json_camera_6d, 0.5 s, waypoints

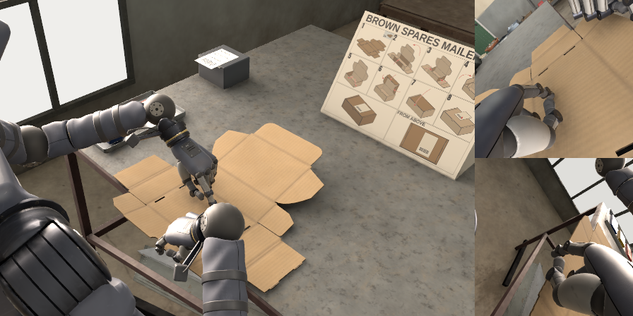R -97 205 1094, 11 63 77, -82 -38 43, 0, tips 32 78 94, 31 110 121, 5 40 64, -10 38 58, -22 38 54. L -90 91 1263, 11 85 51, -73 -28 62, 0, tips 33 -78 94, 28 -112 120, 6 -40 64, -10 -37 59, -22 -38 54. Base. Camera 1565, 1 -79 -61
{"right": {"position": [-0.097, 0.205, 1.094], "rotation": [-0.558, 0.679, -0.476, -0.822, -0.377, 0.427], "gripper": 0.000, "thumb": [0.032, 0.078, 0.094], "index": [0.031, 0.110, 0.121], "middle": [0.005, 0.040, 0.064], "ring": [-0.010, 0.038, 0.058], "little": [-0.022, 0.038, 0.054]}, "left": {"position": [-0.090, 0.091, 1.263], "rotation": [-0.671, 0.445, -0.593, -0.733, -0.278, 0.621], "gripper": 0.000, "thumb": [0.033, -0.078, 0.094], "index": [0.028, -0.112, 0.120], "middle": [0.006, -0.040, 0.064], "ring": [-0.010, -0.037, 0.059], "little": [-0.022, -0.038, 0.054]}, "base": [0.000, 0.000, 0.000]}

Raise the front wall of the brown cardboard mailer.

{"right": {"position": [-0.065, 0.152, 1.094], "rotation": [-0.565, 0.676, -0.473, -0.818, -0.384, 0.428], "gripper": 0.000, "thumb": [0.032, 0.078, 0.094], "index": [0.026, 0.110, 0.121], "middle": [0.005, 0.039, 0.065], "ring": [-0.010, 0.038, 0.058], "little": [-0.021, 0.038, 0.054]}, "left": {"position": [-0.091, 0.097, 1.268], "rotation": [-0.674, 0.442, -0.592, -0.733, -0.304, 0.608], "gripper": 0.000, "thumb": [0.033, -0.078, 0.094], "index": [0.030, -0.105, 0.123], "middle": [0.006, -0.040, 0.064], "ring": [-0.010, -0.037, 0.059], "little": [-0.022, -0.038, 0.054]}, "base": [0.000, 0.000, 0.000]}
